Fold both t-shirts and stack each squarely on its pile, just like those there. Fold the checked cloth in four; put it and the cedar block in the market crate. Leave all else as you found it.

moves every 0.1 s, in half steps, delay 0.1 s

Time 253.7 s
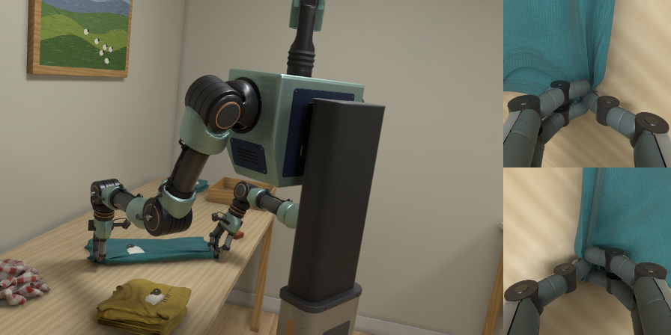C511 R486652638463593495445483582000t500494643i512506645m488507645e563596583 L398652598491597521539523411000t500505642i512495645m488494645e458589528

hold
hold
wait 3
L500498500
R503500500
hold
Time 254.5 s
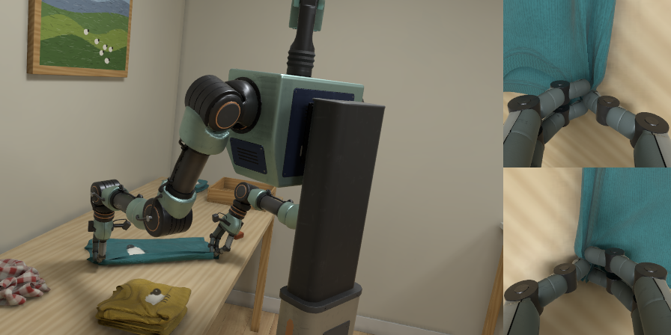C511 R486652638463593494445483582000t500494643i512506645m488507645e563596583 L398652598491597520539522411000t500505642i512495645m488494645e458589528

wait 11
L502498499
hold
hold
hold
hold
hold
hold
R501494502 L500496503
R499492506503500500500 L499492506
R496488511 L496486511503500500500
R493484513503500500500 L494482512
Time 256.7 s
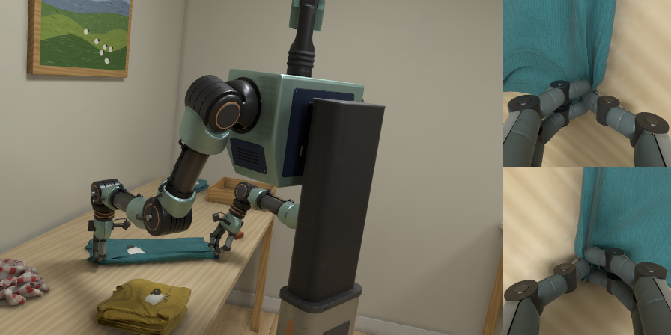C511 R486652638463593495445483582000t500494643i512506645m488507645e563596583 L398652599491597520539522411000t500505642i512495645m488494645e458588529

R491478520 L491476518503500500500
R490476523504500499500 L492474522503500500500
R487472529506502498500 L490472526504500502500
R486470527506502498500 L489470527504500502500
R486468530506502498500 L486466530505500503500
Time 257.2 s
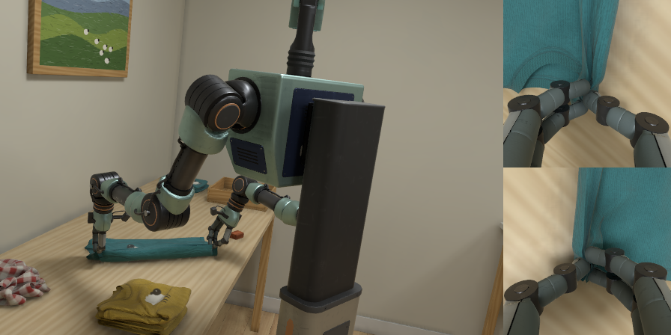C511 R483646645464593499446480582000t500494643i512506645m488507645e559596588 L396646605490597523538525411000t500505642i512495645m488494645e455586533

R486470530506500498500 L488466530507500502500
R485470533506500498500 L488464530507500502500
R487472531509502498500 L488466530507500502500
R487472531509502498500 L486466530508500504500
R487470529509502498500 L487468529508500504500
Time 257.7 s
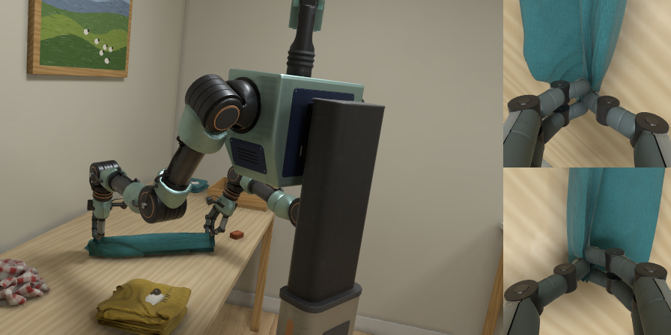C511 R480640653466594504446477581000t500494643i512506645m488507645e555595593 L392638612489595528538530413000t500505642i512495645m488494645e453583537

R487470529510502497500 L487464529508500504500
R487472529510502497500 L488466530508500504500
R486474530512502498500 L487468529509500505500
R487474531512502498500 L487470529509500505500
R487474531512502498500 L487468531509500505500
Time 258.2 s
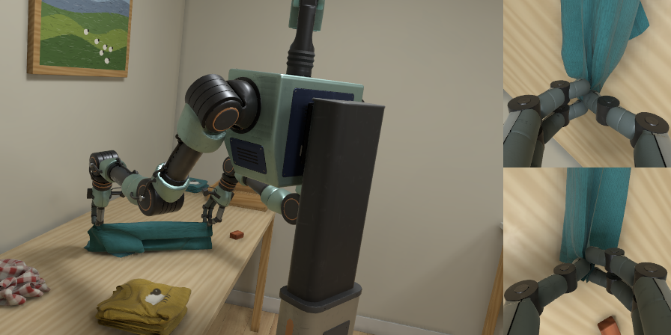C511 R476632662468594513447471579000t500494643i512506645m488507645e548593597 L388630621485592536537539416000t500505642i512495645m488494645e450579541

R487474531513502500500 L487468531508500504500
R485474533513504500500 L487470531508500504500
R485476533511504501500 L485470533511500504500
R485476533511502501500 L488474533511500504500
R485476533513502500500 L485472533509500505500
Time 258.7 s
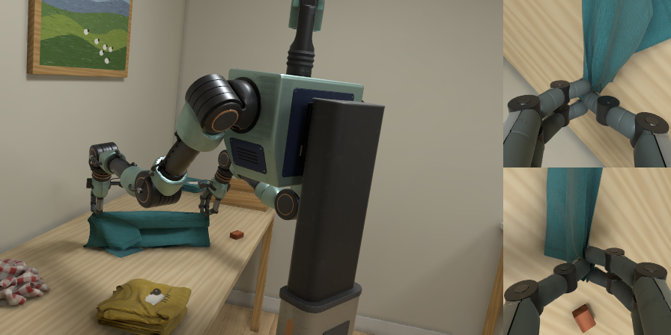C511 R472626671469592524449463577000t500494643i512506645m488507645e543591601 L384622630482588543535547419000t500505642i512495645m488494645e448575546

R487478529511502501500 L488476530508500504500
R490482526510502502500 L489478527508500504500
R492484522508502501500 L491482520507500502500
R492484519507502499500 L493482516505500503500
R493488513506502501500 L494486512
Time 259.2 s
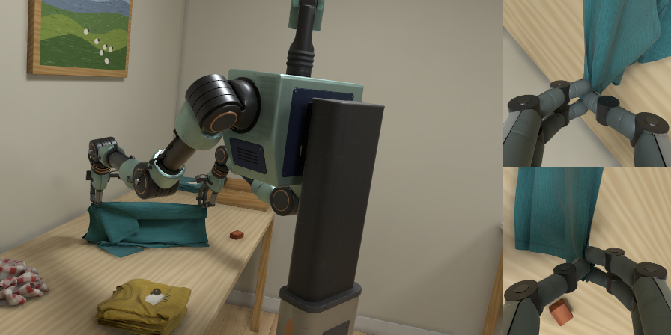C511 R469622678469590531450456575000t500494643i512506645m488507645e541589603 L381618637480585548534552422000t500505642i512495645m488494645e446571549

R496492508 L498492510504500502500
R500496503503500500500 L498494504
hold
R502498499
hold
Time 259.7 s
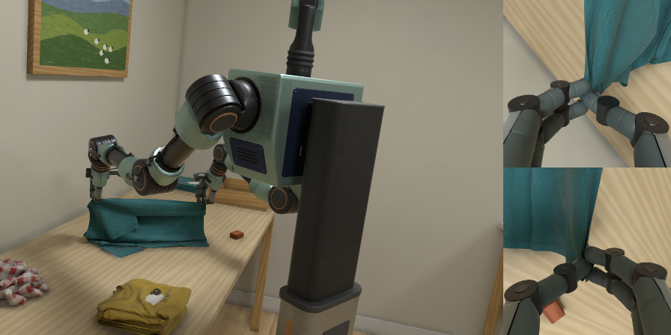C511 R468621680469589534451454574000t500494643i512506645m488507645e540589604 L380616640479584551534555423000t500505642i512495645m488494645e445570550

hold
hold
hold
hold
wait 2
R502500496498500501500 L503500495497500500500
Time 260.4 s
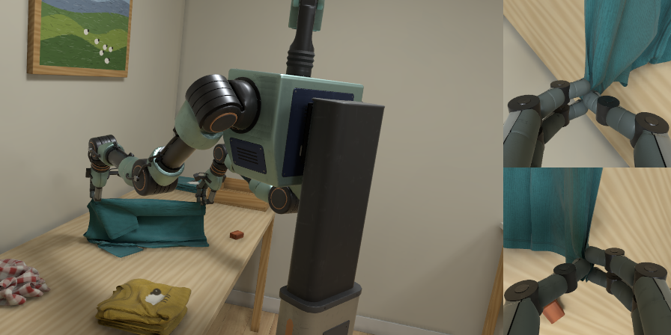C511 R467621680469589534451454574000t500494643i512506645m488507645e539589604 L380616640479584551534555423000t500505642i512495645m488494645e445570550

R503504495497500500500 L505502491
R505510493496500498500 L507506487497500500500
R505512491494498499500 L507510484496500498500
R507516487493498501500 L509512480493498498500
R509518482492498499500 L511514476493498498500
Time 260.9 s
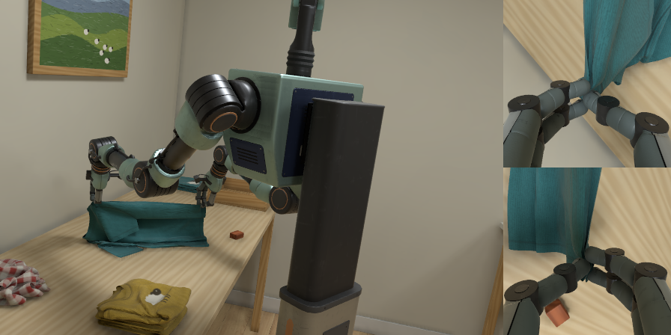C511 R468624678469590530450457575000t500494643i512506645m488507645e541589605 L381618637480586547535551421000t500505642i512495645m488494645e446572549

R509520480492498499500 L513518474493500498500
R511520478492498499500 L513520471493500498500
R513522474492498499500 L513522471492500496500
R514520473492500499500 L513522471492500496500
R514518473492500499500 L513522474492500496500
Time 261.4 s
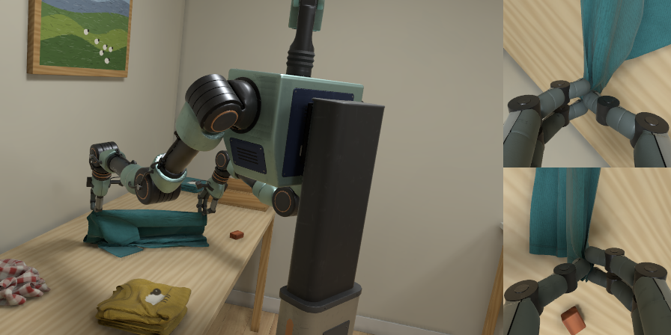C511 R471630673469592523449464578000t500494643i512506645m488507645e543590603 L384624630482589541536545418000t500505642i512495645m488494645e448575546

R514518473490498500500 L513522474492500496500
R514518473492498499500 L513524474492500496500
R513520474492498499500 L511524476492500496500
R513522474492498499500 L511524476492500496500
R512522477492498499500 L511524476492500496500
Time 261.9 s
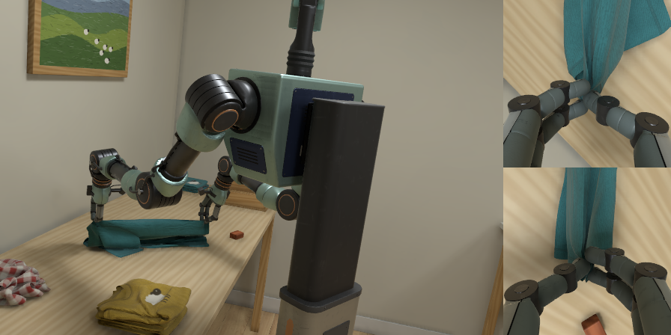C511 R473635666470594516447470579000t500494643i512506645m488507645e546592600 L387630624484592535537539416000t500505642i512495645m488494645e449577544

R512522477492498499500 L512526477493500498500
R511524476490500500500 L511528478493500498500
R512524477492500499500 L511526478493500498500
R511522478493498501500 L509526480495500497500
R511520478493498501500 L509526480496500498500
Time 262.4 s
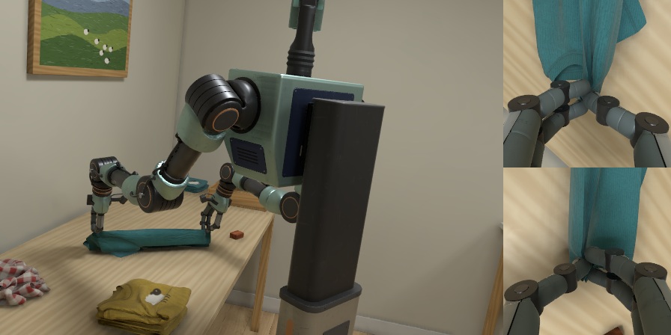C511 R476641661470595508447476581000t500494643i512506645m488507645e549593599 L389638619487595529538532413000t500505642i512495645m488494645e450579542

R512520480 L508526481496500498500
R510516484496500501500 L507522484
R509514485 L506518488
R507510489496500501500 L505512491
R505506491 L505508493497500500500
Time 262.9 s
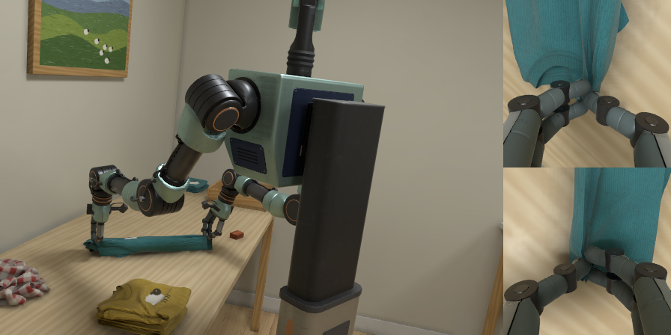C511 R478646656469595504446479582000t500494643i512506645m488507645e552594596 L391644615488595527538530413000t500505642i512495645m488494645e451581540

hold
hold
L500498497
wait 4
R503500495
R505500491 L502500496
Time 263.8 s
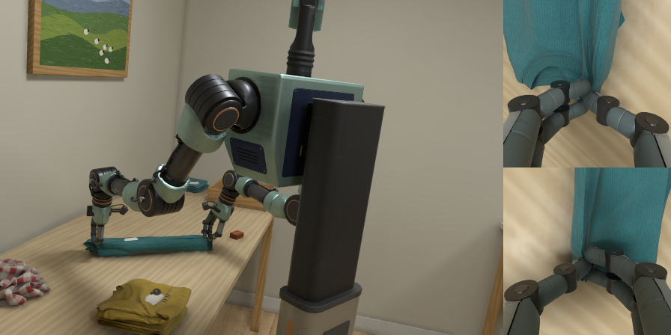C511 R478647656469595503446480582000t500494643i512506645m488507645e552594596 L391645614488596526539529412000t500505642i512495645m488494645e451580540

R507502487498498501500 L504504492
R509502482497498503500 L505506491
R512504480 L505506491
R511504478497500503500 L505506491
R509504480497498503500 L506506488499502498500
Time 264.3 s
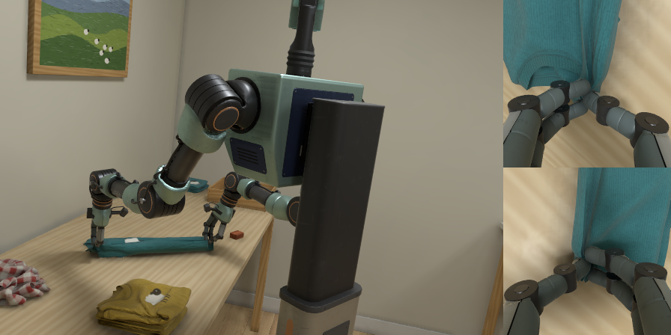C511 R480648652468595501446480582000t500494643i512506645m488507645e555595593 L392647613488596526539529412000t500505642i512495645m488494645e452582539

R511504478497498503500 L506508488
R511502478 L506508488
R511502478497500503500 L507506487
R511502478 L507504487499500498500
R510502481497500503500 L507504489
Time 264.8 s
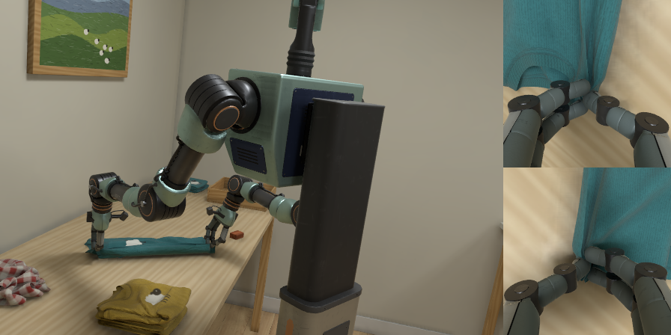C511 R482649647466594499445481582000t500494643i512506645m488507645e557595590 L393649610489596525538528412000t500505642i512495645m488494645e453583537

R507502484 L505504491
R505502491 L504502492
hold
hold
L502498499
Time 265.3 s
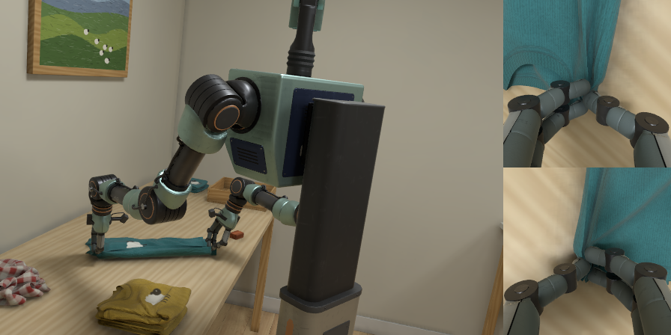C511 R483650644465594497446482582000t500494643i512506645m488507645e559596587 L394650608490596525538527412000t500505642i512495645m488494645e453584535

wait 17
R505502493498498501500 L503502495497498500500
R507506487 L505506491494498499500
R509510485497500503500 L507508489493500498500
R507510487 L507506489494500499500
R506506492 L504504492
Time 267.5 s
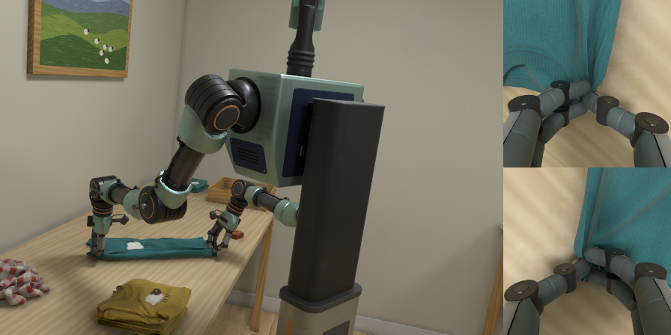C511 R484651642464593496446483582000t500494643i512506645m488507645e560596586 L395652607491597521539523411000t500505642i512495645m488494645e454584536

hold
hold
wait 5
R502498496t500518490i500486493m500485493 L502498496t500483490i500514493m500515492
Rt500510495i500492496m500491496 L503496495t500491495i500508496m500508496
R503496495t500497501i500503501m500502501 L503496495t500504501i500496500m500497500
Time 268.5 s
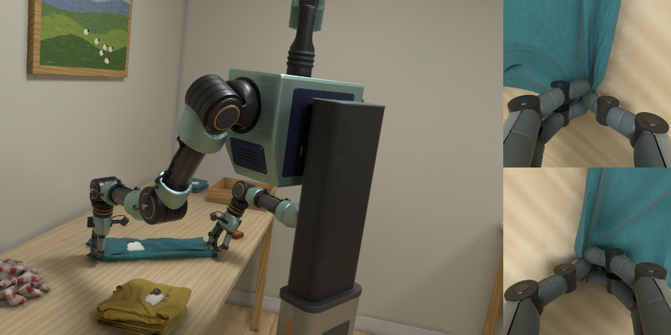C511 R485652641464593496446483582000t500494643i512506645m488507645e561596585 L395652606490597520539523411000t500505642i512495645m488494645e454584535

R503496495t500491503i500508502m500507502 L503494495t500510503i500491502m500492502
R503494495t500487503i500512502m500511502 L503494495t500514503i500488502m500489501
R503492495t500489502 L503494495
R503492495m500506500 L503492495t500507501i500493501m500493501
R503490495t500497500i500504500m500504500 L503490495t500504500
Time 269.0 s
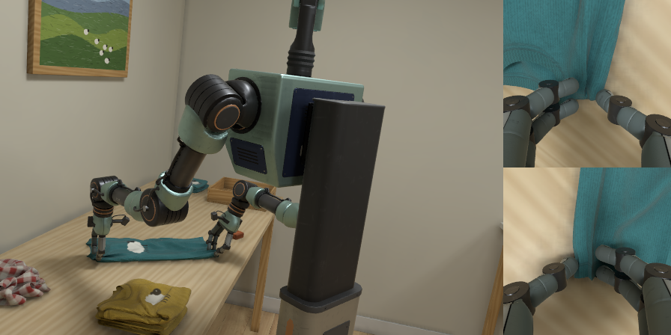C511 R486651640464593496446483582020t500481646i512518647m488518647e562596584 L395651605490597520539523411020t500519645i512482647m488483646e455585534

R502488493t500496500i500504500m500505500 L503486495t500504500i500496500m500495500
R502486496 L503486495
R500482497t500496500i500504500m500503500 L503482497t500503500i500496500m500496500
R501478502 L502478499
R500472503t500498500i500503500m500502500 L500472500t500503500i500497500m500497500
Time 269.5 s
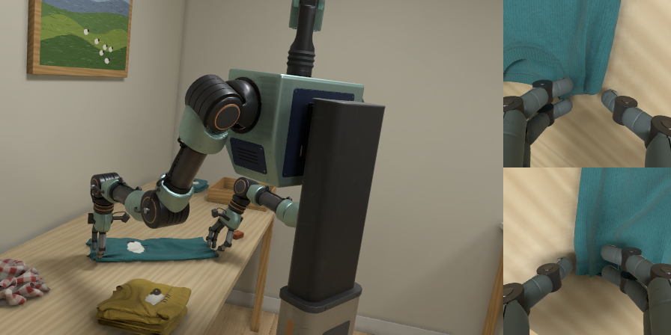C511 R486648639464593496446483582029t500476646i512522647m488523647e562596583 L396648604490597520539523411029t500523645i512477647m488477647e455585534

R498466507 L500466500m500498500
R495464509t500498500i500502500m500502500 L501464502t500502500i500498500m500498500
R496466511 L501464502
R498470510m500502500 L500468503t500501500m500499500
R498476507 L500476500t500501500
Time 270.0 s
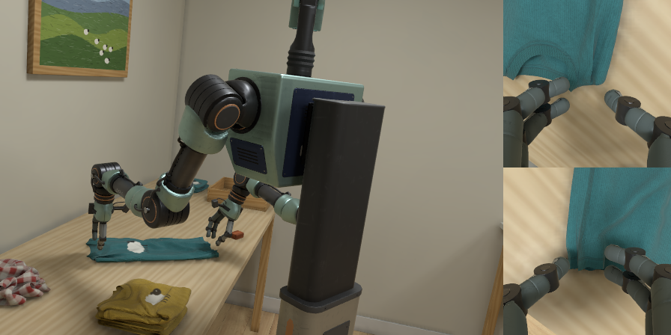C511 R485640641464593496446483582034t500474646i512525647m488525647e560596586 L396640605490597520539523411034t500526645i512475647m488475647e456585534

R498482504 L500482500
L502492499499500498500
R500496500
hold
R502498499
